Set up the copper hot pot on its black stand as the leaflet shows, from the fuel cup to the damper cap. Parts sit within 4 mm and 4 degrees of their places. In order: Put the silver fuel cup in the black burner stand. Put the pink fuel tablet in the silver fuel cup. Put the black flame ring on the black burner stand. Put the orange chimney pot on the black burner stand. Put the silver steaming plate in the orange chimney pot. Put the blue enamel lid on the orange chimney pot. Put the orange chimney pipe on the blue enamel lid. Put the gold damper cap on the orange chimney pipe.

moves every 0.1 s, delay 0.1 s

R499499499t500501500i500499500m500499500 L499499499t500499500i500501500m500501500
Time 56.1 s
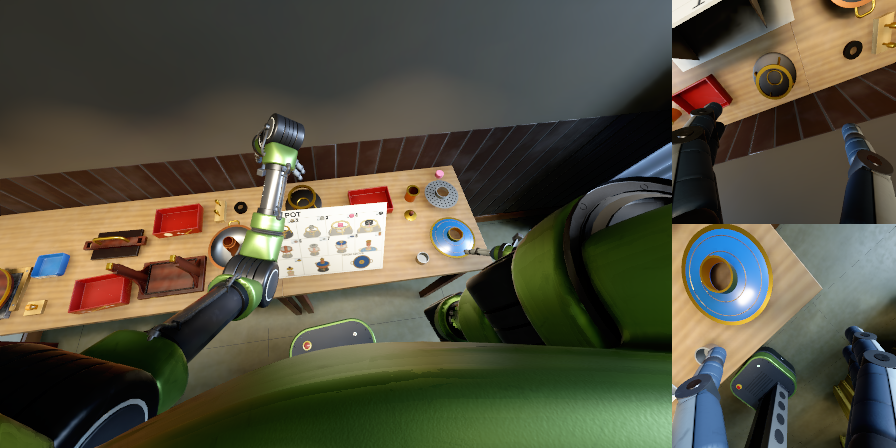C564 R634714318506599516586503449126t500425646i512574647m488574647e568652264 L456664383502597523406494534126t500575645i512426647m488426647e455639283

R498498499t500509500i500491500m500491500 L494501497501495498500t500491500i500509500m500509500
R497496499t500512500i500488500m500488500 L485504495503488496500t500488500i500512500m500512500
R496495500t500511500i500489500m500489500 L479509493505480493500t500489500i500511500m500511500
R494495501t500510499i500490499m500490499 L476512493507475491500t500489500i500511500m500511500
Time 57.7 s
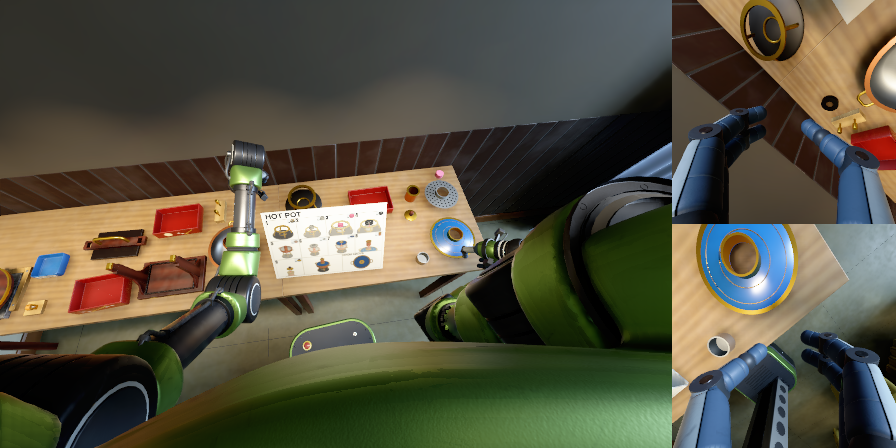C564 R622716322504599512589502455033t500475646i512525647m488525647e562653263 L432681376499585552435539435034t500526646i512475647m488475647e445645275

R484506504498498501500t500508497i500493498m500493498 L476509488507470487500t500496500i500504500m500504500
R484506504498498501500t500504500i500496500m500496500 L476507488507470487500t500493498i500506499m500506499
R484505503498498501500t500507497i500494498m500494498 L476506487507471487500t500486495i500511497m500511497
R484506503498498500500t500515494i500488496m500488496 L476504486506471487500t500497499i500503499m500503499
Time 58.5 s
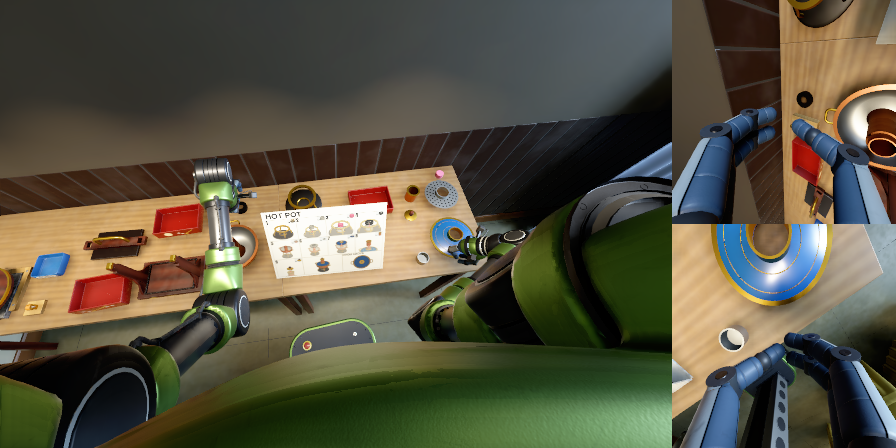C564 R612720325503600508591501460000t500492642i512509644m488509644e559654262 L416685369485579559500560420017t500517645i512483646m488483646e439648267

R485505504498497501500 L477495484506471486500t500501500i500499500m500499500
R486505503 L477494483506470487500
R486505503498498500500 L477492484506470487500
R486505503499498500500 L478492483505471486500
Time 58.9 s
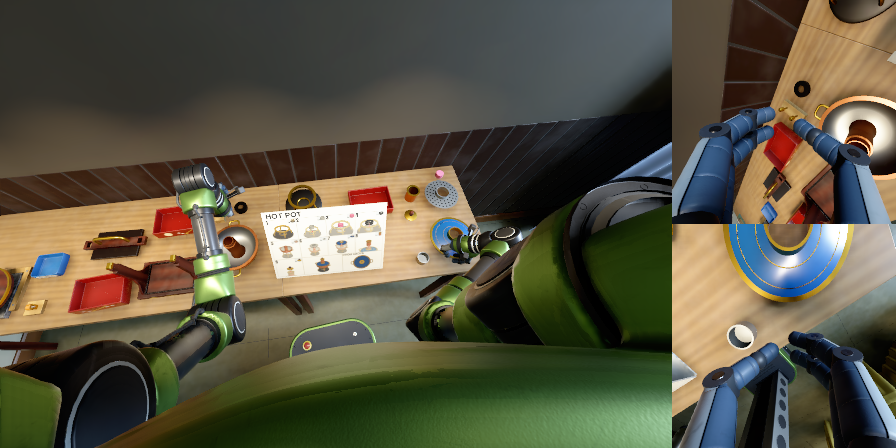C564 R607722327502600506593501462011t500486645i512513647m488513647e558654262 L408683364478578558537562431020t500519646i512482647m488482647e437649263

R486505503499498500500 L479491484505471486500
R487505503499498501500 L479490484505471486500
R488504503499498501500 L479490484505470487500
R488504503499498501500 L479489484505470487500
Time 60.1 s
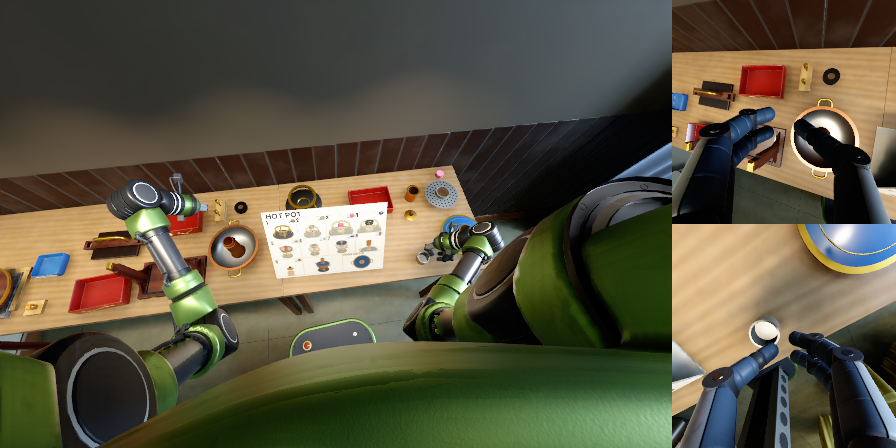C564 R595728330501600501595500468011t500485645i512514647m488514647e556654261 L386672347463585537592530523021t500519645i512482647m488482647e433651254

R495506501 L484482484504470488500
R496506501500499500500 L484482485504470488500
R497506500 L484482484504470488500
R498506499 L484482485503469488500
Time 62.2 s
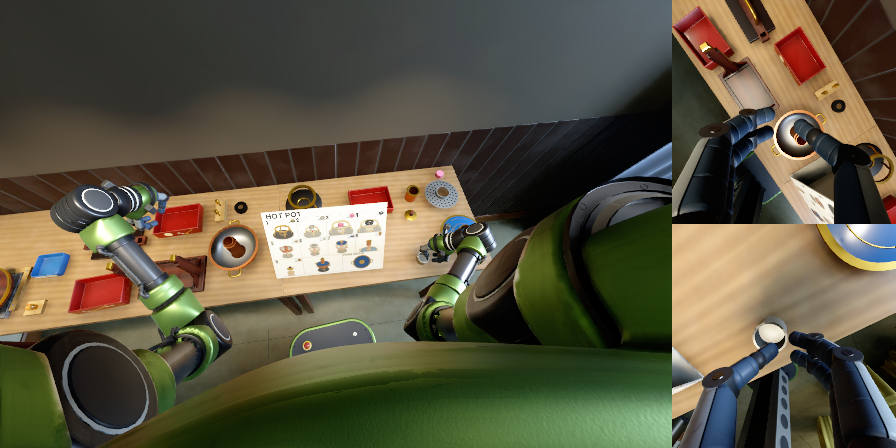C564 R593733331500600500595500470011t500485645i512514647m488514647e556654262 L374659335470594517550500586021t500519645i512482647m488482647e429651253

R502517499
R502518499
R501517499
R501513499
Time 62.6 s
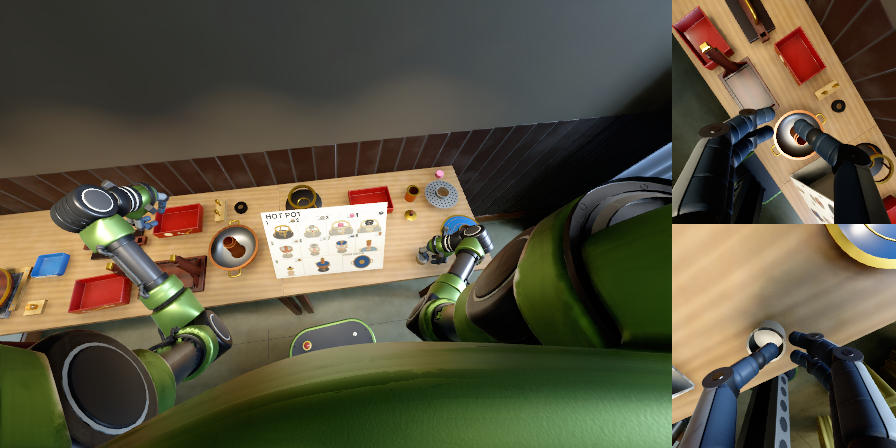C564 R594738331500600499595500470011t500485645i512514647m488514647e558654263 L374659335470594517550500586021t500519645i512482647m488482647e429651253

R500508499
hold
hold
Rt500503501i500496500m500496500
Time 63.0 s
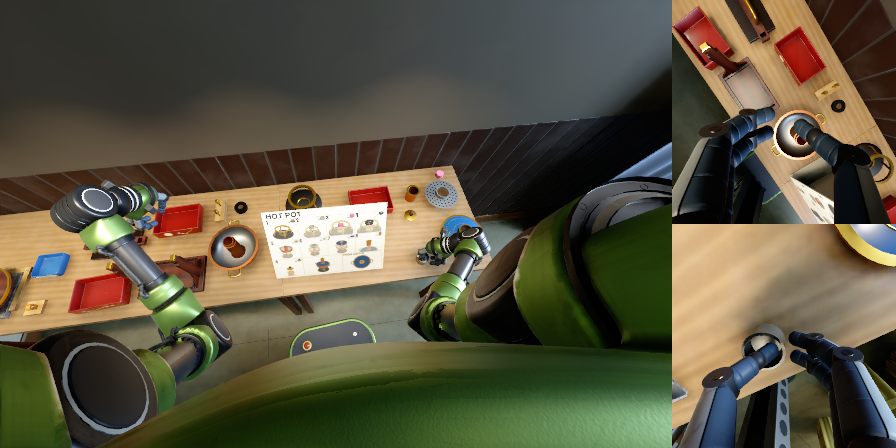C564 R594742331500600499595500470011t500485645i512514647m488514647e559654264 L374659335470594517550500586021t500519645i512482647m488482647e429651253

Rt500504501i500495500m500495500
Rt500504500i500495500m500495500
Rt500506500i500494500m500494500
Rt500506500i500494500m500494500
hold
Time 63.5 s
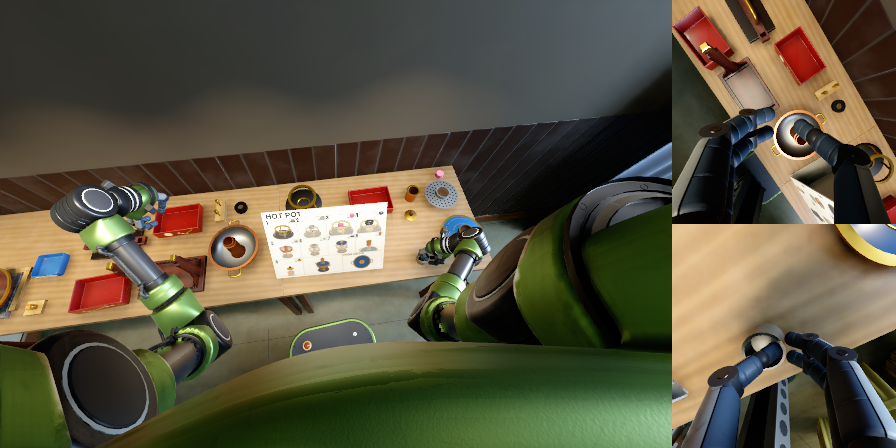C564 R594742331500600499595500470003t500489646i512509647m488509647e559654264 L374659335470594517550500586021t500519645i512482647m488482647e429651253

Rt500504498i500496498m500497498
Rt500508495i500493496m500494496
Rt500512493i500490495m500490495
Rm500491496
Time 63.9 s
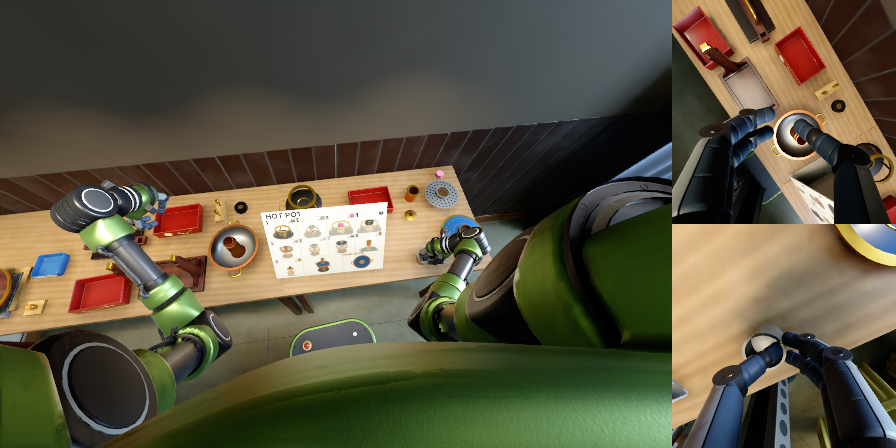C564 R594742331500600499595500470000t500492646i512506647m488506647e559654264 L374659335470594517550500586021t500519645i512482647m488482647e429651253

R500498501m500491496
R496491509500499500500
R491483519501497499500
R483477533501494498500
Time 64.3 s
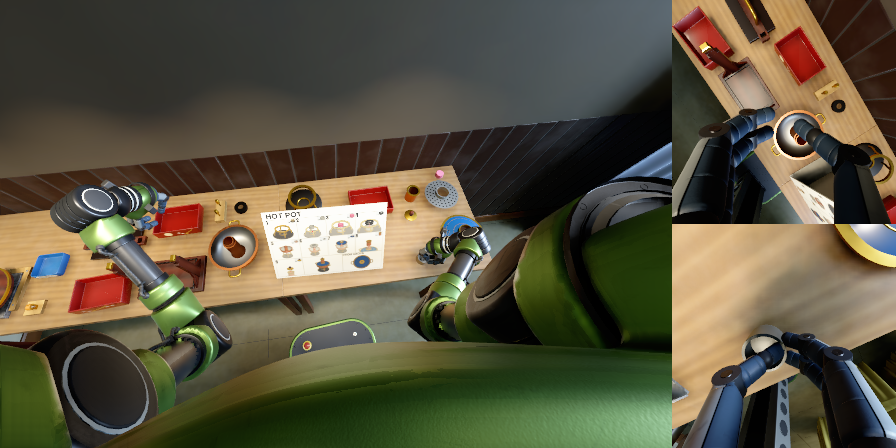C564 R593741331500600499595500470000t500493645i512506646m488506646e559654265 L374659335470594517550500586021t500519645i512482647m488482647e429651253

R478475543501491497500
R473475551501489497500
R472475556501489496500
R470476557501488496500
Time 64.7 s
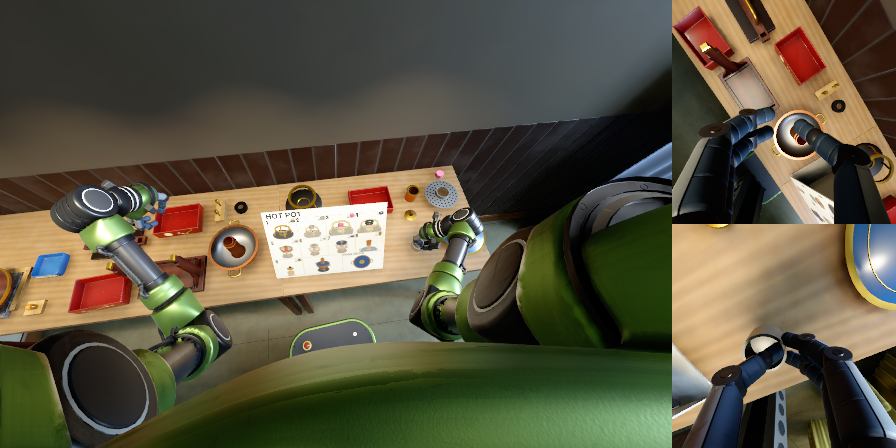C564 R587733345504600500598497479000t500493645i512506646m488506646e560653270 L374659336470594517550500586021t500519645i512482647m488482647e429651253

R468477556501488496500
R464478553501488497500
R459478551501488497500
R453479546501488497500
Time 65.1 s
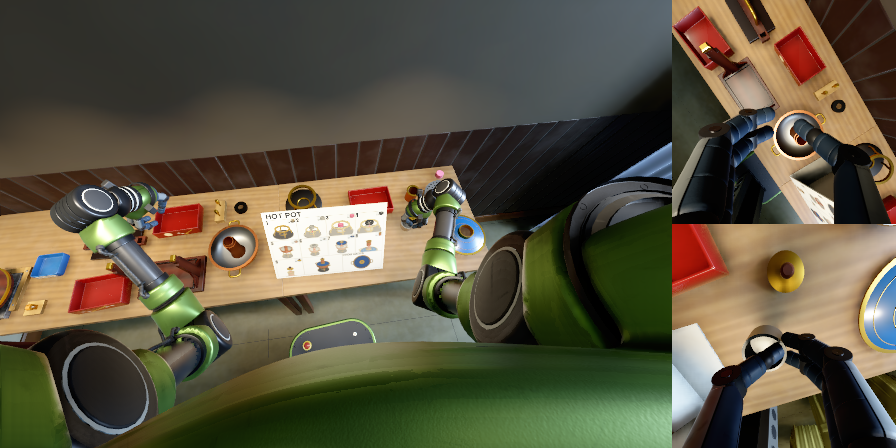C564 R576725364509600502599492493000t500493645i512506646m488506646e561650282 L374659335470594517550500586021t500519645i512482647m488482647e429651253

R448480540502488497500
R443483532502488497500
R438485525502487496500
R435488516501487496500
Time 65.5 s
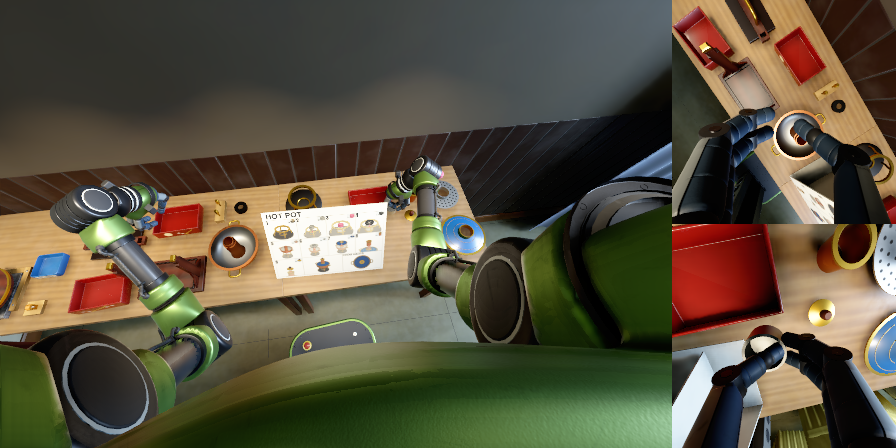C564 R559719379512599504599487507000t500493645i512506646m488506646e558647293 L374659335470594517550500586021t500519645i512482647m488482647e429651253

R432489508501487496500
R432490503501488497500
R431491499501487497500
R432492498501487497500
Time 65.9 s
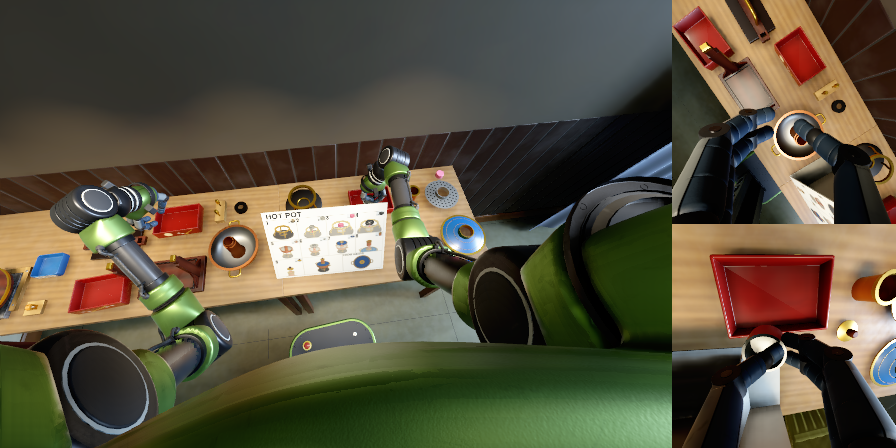C564 R536715384517598508596482522000t500493645i512506646m488506646e550645298 L374659335470594517550500586021t500519645i512482647m488482647e429651253

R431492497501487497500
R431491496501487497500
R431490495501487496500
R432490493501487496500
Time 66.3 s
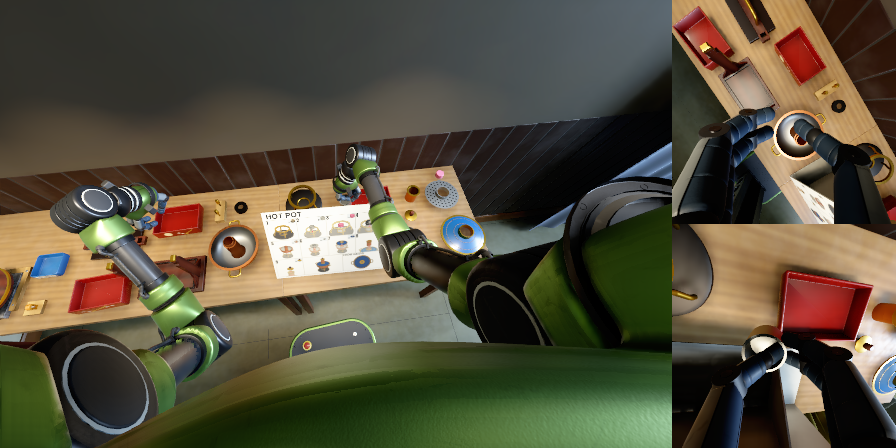C564 R515713384519598511591478534000t500493645i512506646m488506646e541642301 L374659335470594517550500586021t500519645i512482647m488482647e429651253

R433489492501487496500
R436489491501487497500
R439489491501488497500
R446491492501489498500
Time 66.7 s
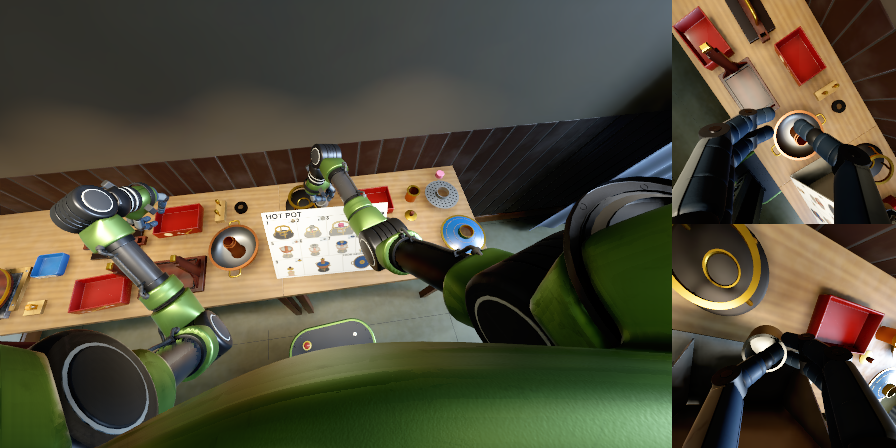C564 R489709382523596516582473550000t500493645i512506646m488506646e529637305 L374659335470594517550500586021t500519645i512482647m488482647e429651253

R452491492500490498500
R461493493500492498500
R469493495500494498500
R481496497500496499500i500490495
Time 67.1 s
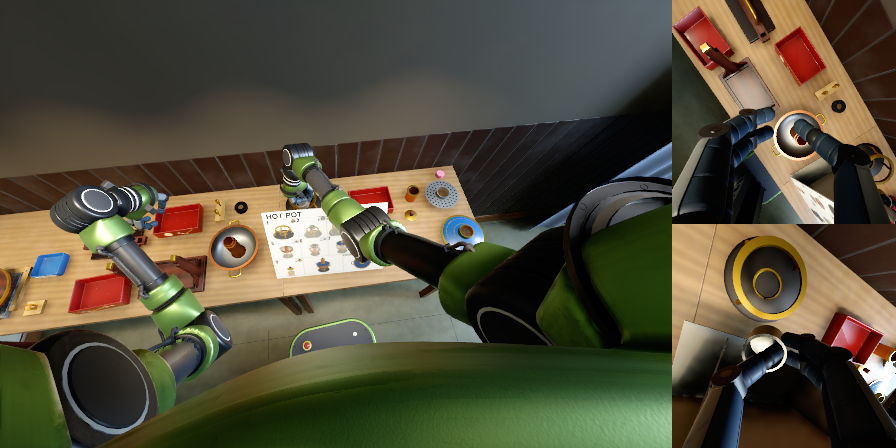C564 R471706379524595519575470559000t500493645i512506646m488506646e519631308 L374659335471594517550500586021t500519645i512482647m488482647e429651253

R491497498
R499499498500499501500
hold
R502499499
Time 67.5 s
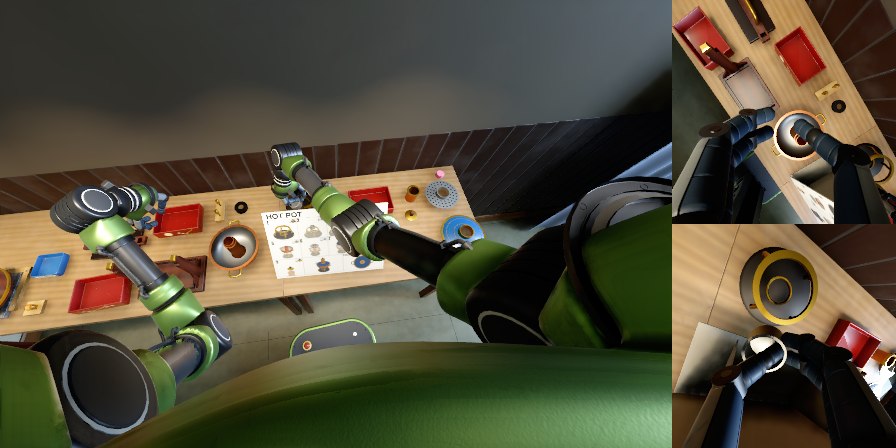C564 R466706379524595520572469562000t500493645i512505646m488506646e515628310 L375659335471594517550500586021t500519645i512482647m488482647e430651253

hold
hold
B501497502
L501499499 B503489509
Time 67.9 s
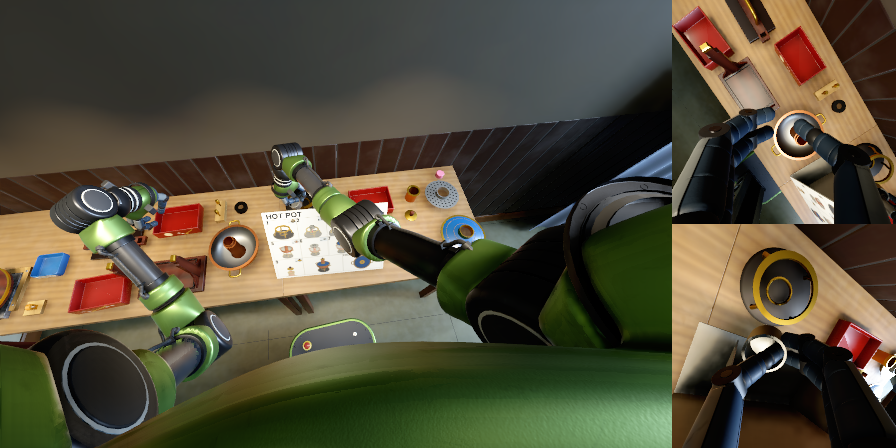C564 R466706379523595520572469562000t500493645i512505646m488506646e515628310 L374659335471594517550500586021t500519645i512482647m488482647e429651253

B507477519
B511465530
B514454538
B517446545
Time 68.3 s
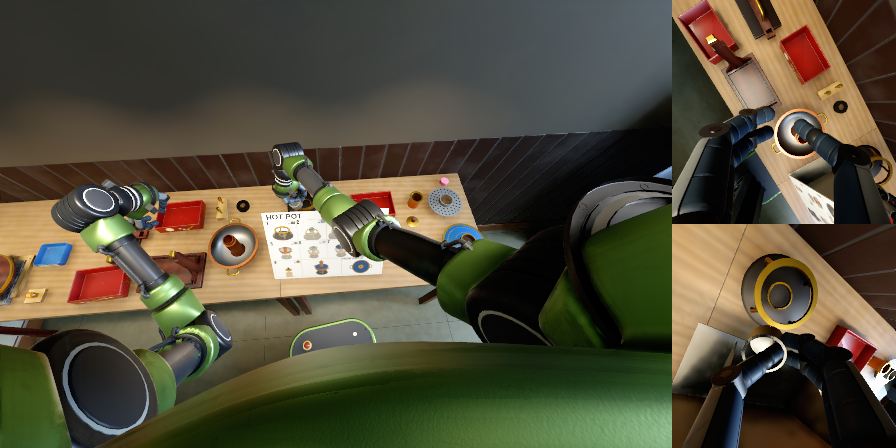C564 R468706380524595520572469562000t500493645i512505646m488506646e518628311 L376659336471594518550499586021t500519645i512482647m488482647e432651254

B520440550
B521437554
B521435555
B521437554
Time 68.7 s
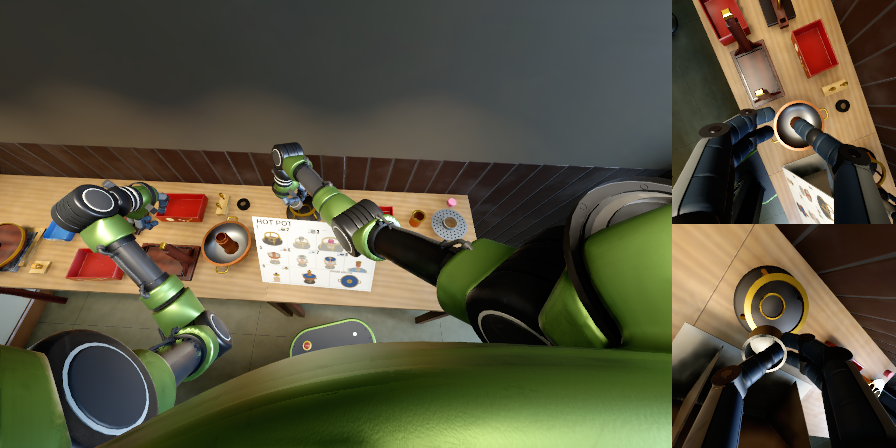C564 R466706379523595520572469562000t500493645i512505646m488506646e513628308 L374659335470594517550500586021t500519645i512482647m488482647e426651253

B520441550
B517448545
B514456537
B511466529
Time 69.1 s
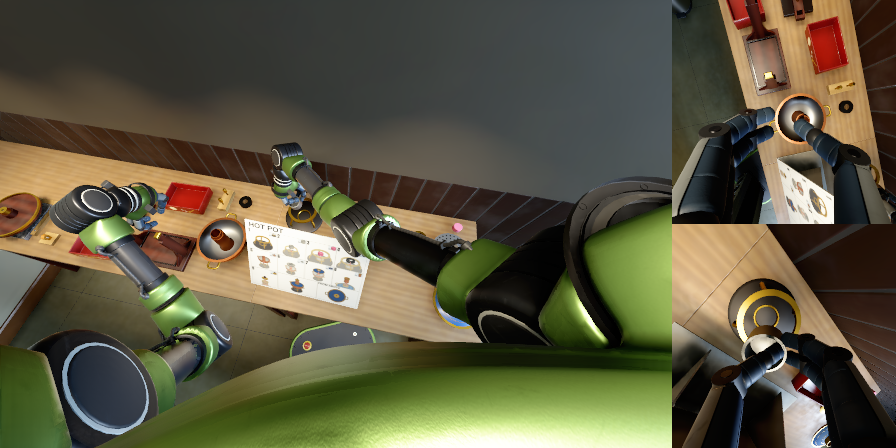C564 R465706379523595520572469562000t500493645i512505646m488506646e513628308 L374659335470594517550500586021t500519645i512482647m488482647e426651252

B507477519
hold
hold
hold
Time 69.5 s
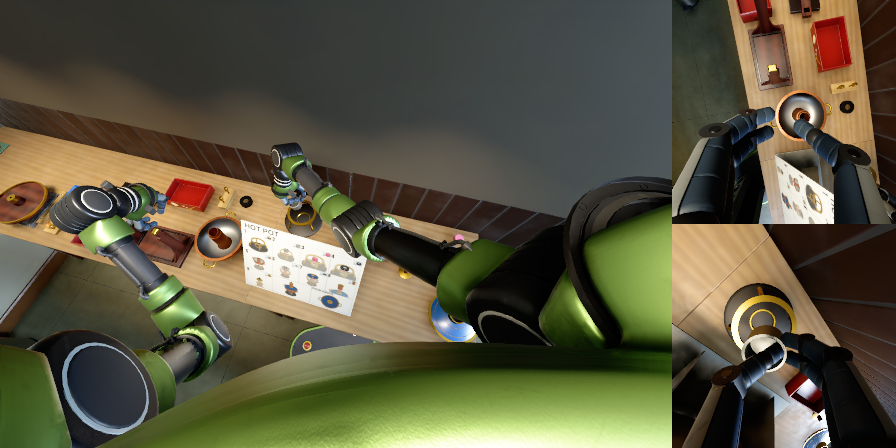C564 R465706378523595520572470562000t500493645i512505646m488506646e514628309 L374658334470594517550500586021t500519645i512482647m488482647e428651251

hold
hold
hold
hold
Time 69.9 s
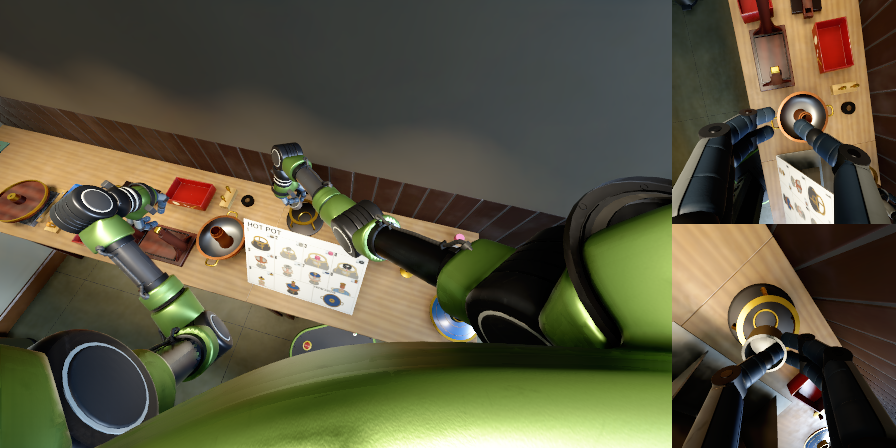C564 R467706379524595520572469562000t500493645i512505646m488506646e516628310 L375659335471594517550500586021t500519645i512482647m488482647e430651253

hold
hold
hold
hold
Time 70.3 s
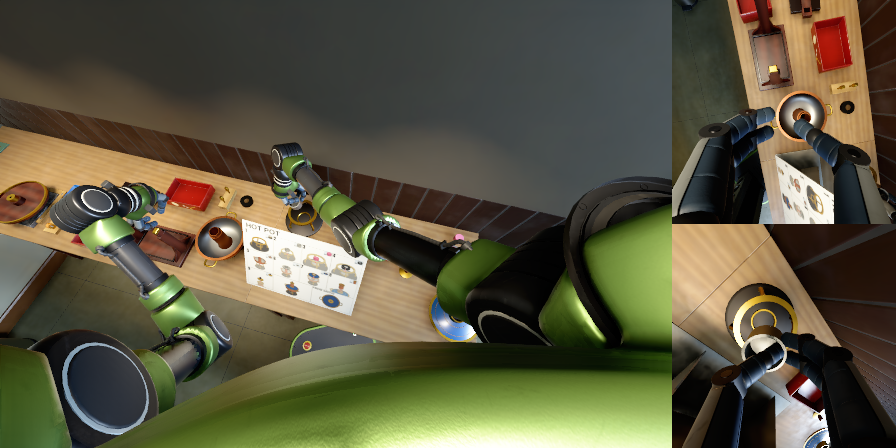C564 R466706379523595520572469562000t500493645i512505646m488506646e515628310 L374659335470594517550500586021t500519645i512482647m488482647e429651252

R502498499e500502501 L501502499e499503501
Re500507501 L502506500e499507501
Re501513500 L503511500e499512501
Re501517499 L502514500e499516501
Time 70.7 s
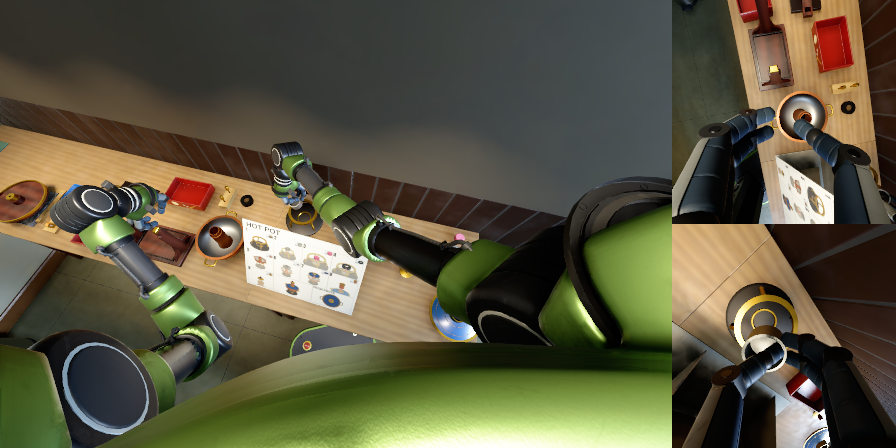C564 R466704379523595520572469562000t500493645i512505646m488506646e516628310 L374659335471594517550500586021t500519645i512482647m488482647e430650253

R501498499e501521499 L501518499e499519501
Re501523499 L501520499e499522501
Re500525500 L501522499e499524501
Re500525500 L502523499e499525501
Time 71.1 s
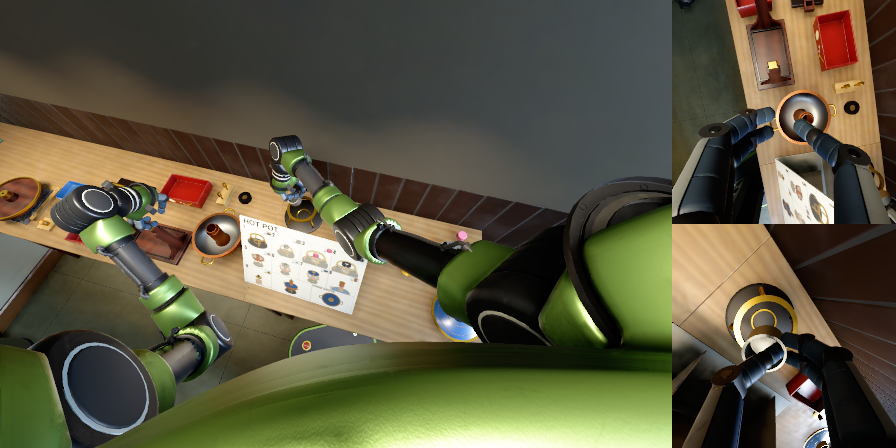C564 R466697379523595520572469562000t500493645i512505646m488506646e516629309 L374659335471594517550500586021t500519645i512482647m488482647e429650253

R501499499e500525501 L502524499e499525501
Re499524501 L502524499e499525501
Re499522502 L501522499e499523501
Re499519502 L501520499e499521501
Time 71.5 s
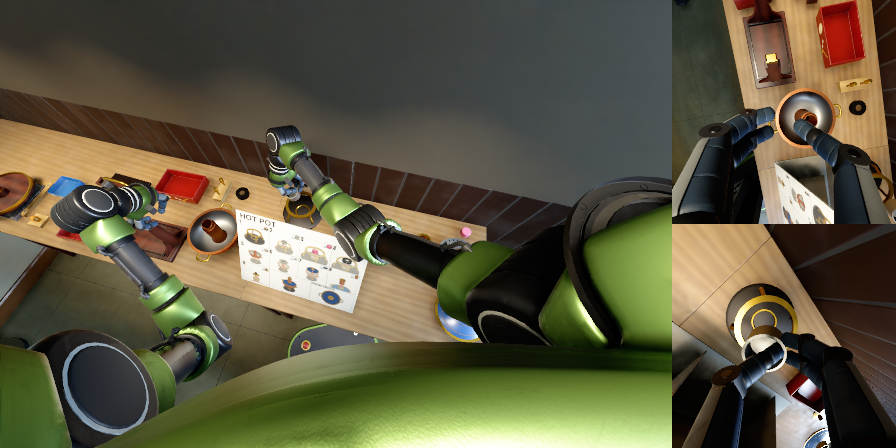C564 R466689379523595520572469562000t500493645i512505646m488506646e517629308 L375659335471594517550500586021t500519645i512482647m488482647e429649253

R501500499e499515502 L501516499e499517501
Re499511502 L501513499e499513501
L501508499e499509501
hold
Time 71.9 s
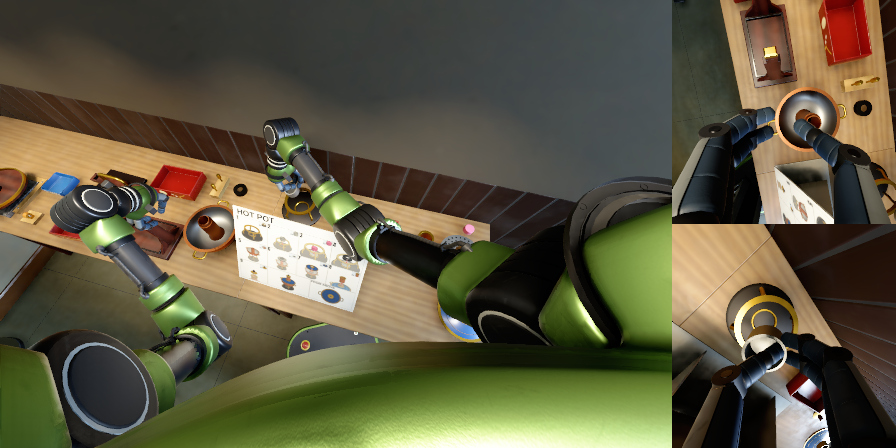C564 R466683379523595520572469562000t500493645i512505646m488506646e517629308 L374659335471594517550500586021t500519645i512482647m488482647e429650253

hold
hold
R504501500
R506505500
R509516500
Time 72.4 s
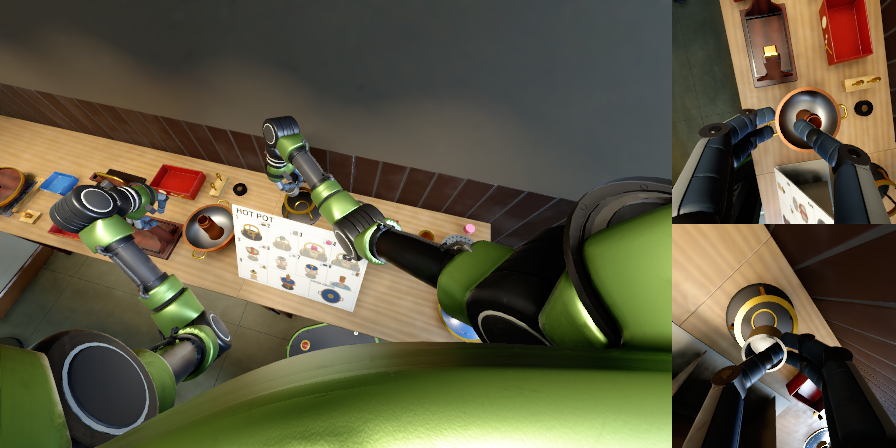C564 R466682379523595520572469562000t500493645i512505646m488506646e517630308 L374659335471594517550500586021t500519645i512482647m488482647e429651253

R509527500500501500500
R508532500
R505528500
R503518500
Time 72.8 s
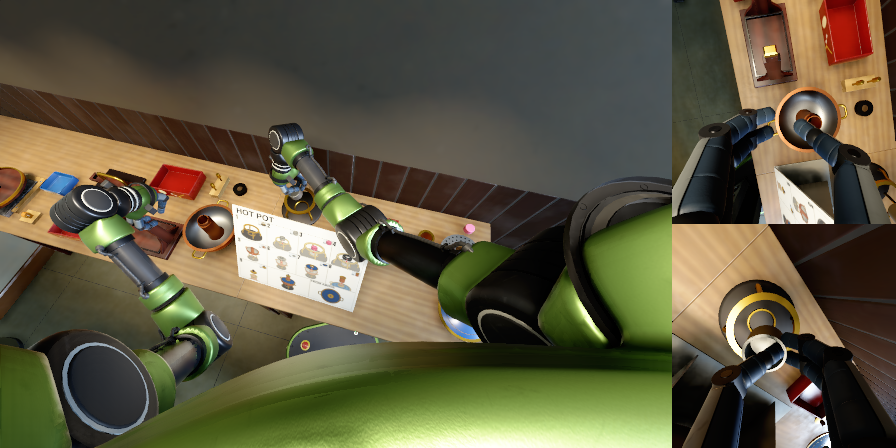C564 R468688379524595520573469561000t500493645i512505646m488506646e518631308 L374659335471594517550500586021t500519645i512482647m488482647e429651253

hold
hold
hold
hold
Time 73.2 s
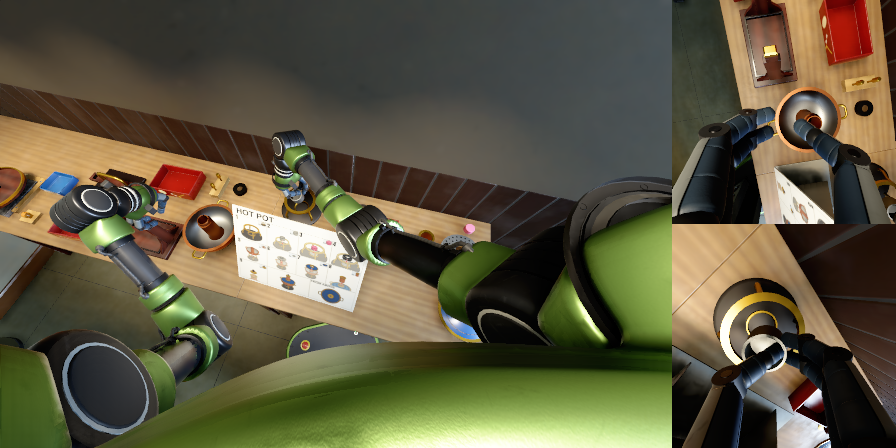C564 R469695380524595520573469561000t500493645i512505646m488506646e518631308 L374659335471594517550500586021t500519645i512482647m488482647e429651253

hold
R502499499
R503499499
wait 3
R502510500
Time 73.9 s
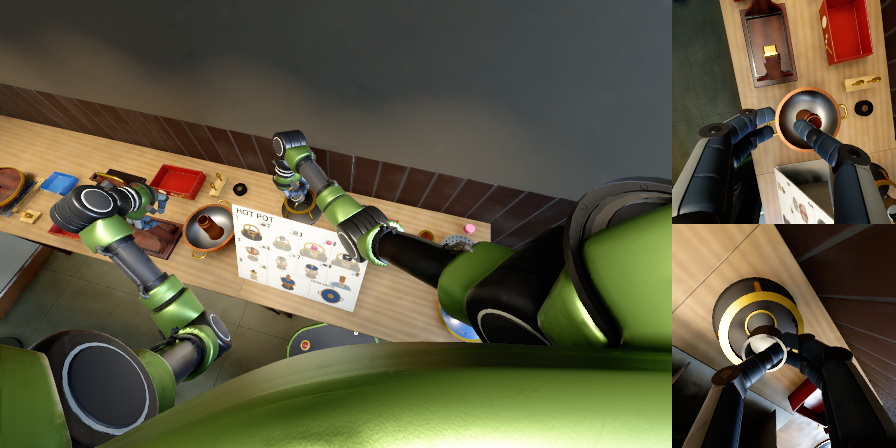C564 R470695380524595520573469561000t500493645i512505646m488506646e518631308 L374659335471594517550500586021t500519645i512482647m488482647e429651253

R502521501
R503531501
R502533501
R502531499m500490496
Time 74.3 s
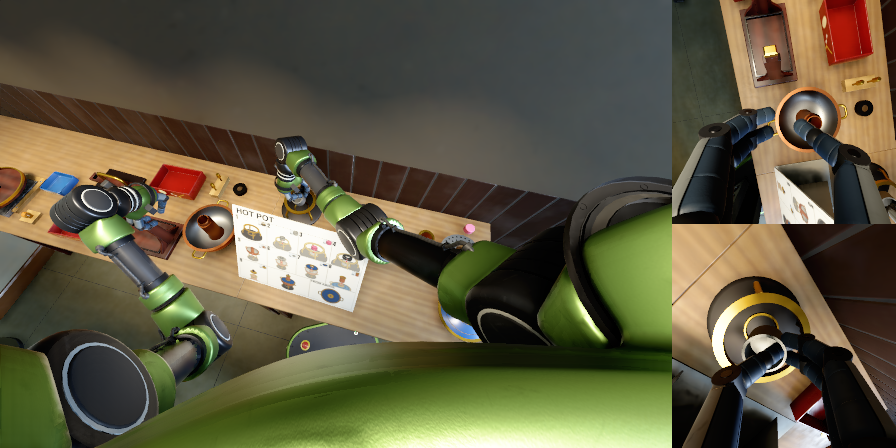C564 R470702380524595520573469561000t500493645i512505646m488506646e518630309 L374659335471594517550500586021t500519645i512482647m488482647e429651253

R501525499
R501518499501500501500
R501513499
R502509499
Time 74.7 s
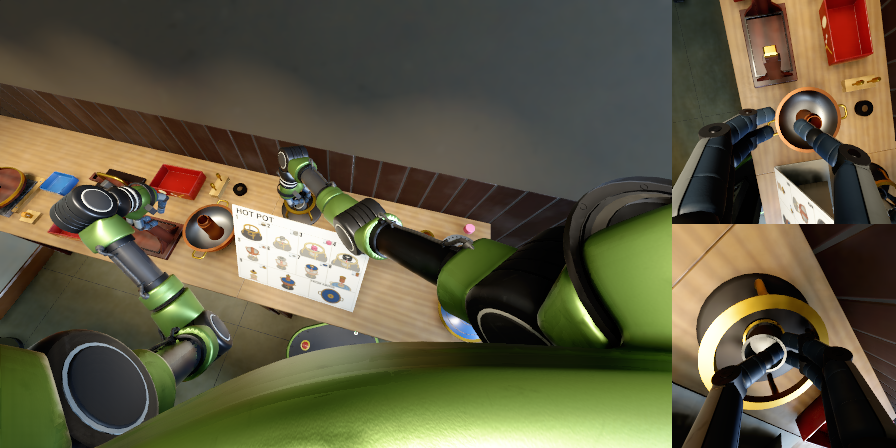C564 R470710380524595520573469561000t500493645i512505646m488505646e517628311 L374659335471594517550500586021t500519645i512482647m488482647e429651253

R502507500
R503505500
R503504500
R503503500
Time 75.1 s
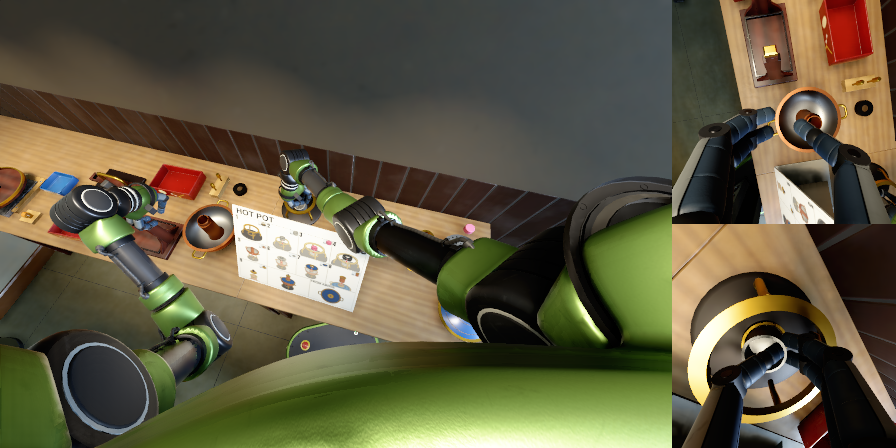C564 R470713381523595520573469561000t500493645i512505646m488506646e516627312 L374659335471594517550500586021t500519645i512482647m488482647e429651253

hold
hold
hold
Rt500507497i500493497m500492496
